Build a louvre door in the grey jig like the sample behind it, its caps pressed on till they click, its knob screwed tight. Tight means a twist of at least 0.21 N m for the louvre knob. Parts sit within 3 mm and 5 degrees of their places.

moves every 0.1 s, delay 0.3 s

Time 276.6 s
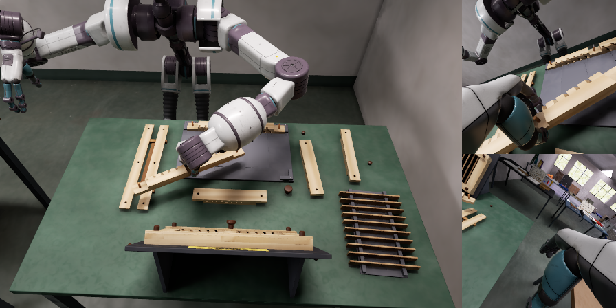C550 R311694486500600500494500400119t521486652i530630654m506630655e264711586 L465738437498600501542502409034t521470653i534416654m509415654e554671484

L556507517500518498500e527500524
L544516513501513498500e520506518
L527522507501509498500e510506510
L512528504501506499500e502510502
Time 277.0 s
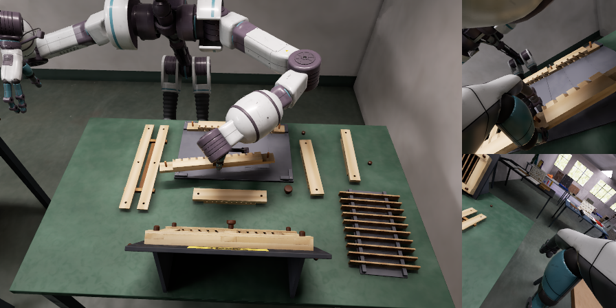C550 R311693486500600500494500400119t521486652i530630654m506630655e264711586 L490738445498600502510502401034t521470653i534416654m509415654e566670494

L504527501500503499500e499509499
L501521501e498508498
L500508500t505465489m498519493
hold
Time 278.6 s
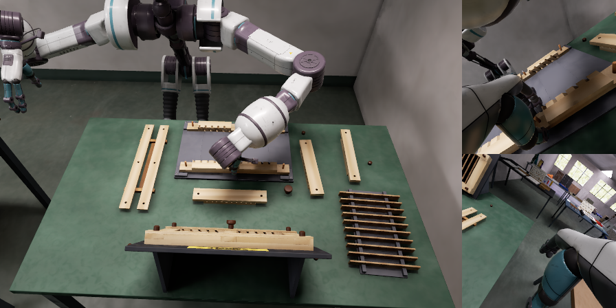C550 R311694486500600500494500400119t521486652i530630654m506630655e264711586 L503754451502600503493503400034t523470653i534416654m508417654e570676498

L500502497500500501500
L500501495
L500502496
L500503498
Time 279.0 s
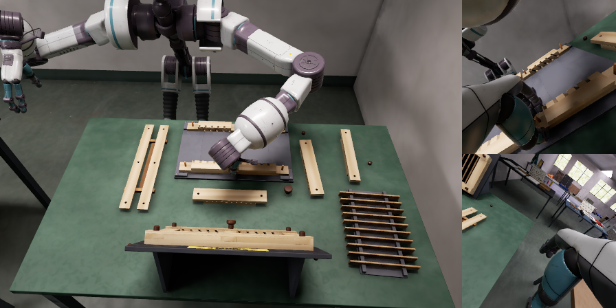C550 R311694486500600500494500400119t521486652i530630654m506630655e264711586 L502755451501600503493503400034t523470653i534416655m509416654e570677498

L500504499
hold
L500501500
hold
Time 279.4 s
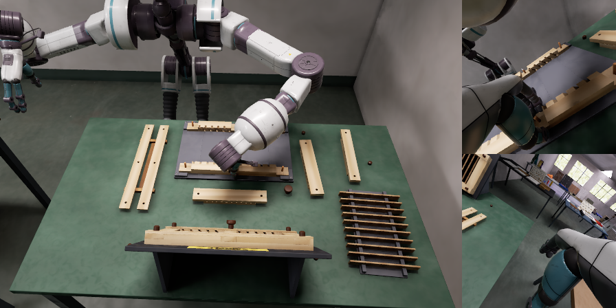C550 R311694486500600500494500400119t521486652i530630654m506630655e264711586 L502756450501600503493503400034t523469653i534415655m509416654e569677498

hold
L500501499t500482496i499509498m499509497
Lt501500500i500501500m500501500
Lt500501500i500499500m500499500
hold
Lt500500499i500499500
L501501500t500501500m500499500
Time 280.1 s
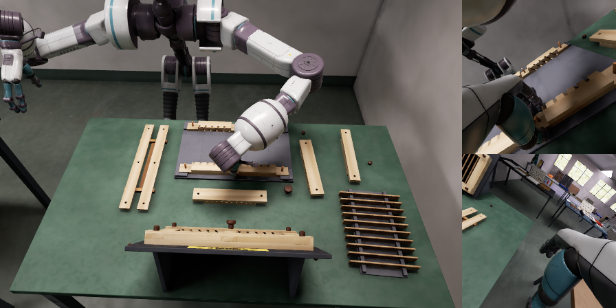C550 R311694486500600500494500400119t521486652i530630654m506630655e264711586 L502756450501600503493503400035t523470653i534415655m509415654e569677498

Lt500505500i500496500m500496500
Lt499508500i499492499m500491499
Lt499509500m500492500
Lt498507500i500497499m500496500
Lt499502500
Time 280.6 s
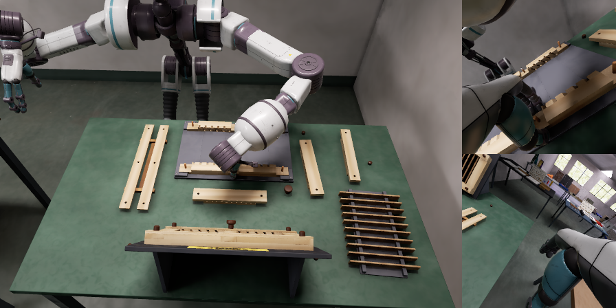C550 R311694486500600500494500400119t521486652i530630654m506630655e264711586 L502756450501600503493503400040t523473653i534412655m509412655e569678498

Lt500498500i500501500m500501500
L500497500t500497500
L500493500
L500487500
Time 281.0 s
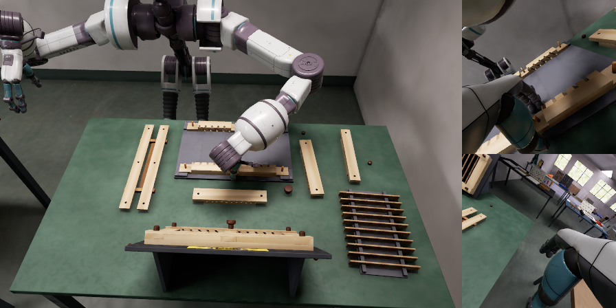C550 R311694486500600500494500400119t521486652i530630654m506630655e264711586 L502756450501600503493503400055t521481653i534406654m509405654e569678498

L500481500e501490500
L499475500e501486501
L499469500
L500468500e502484502
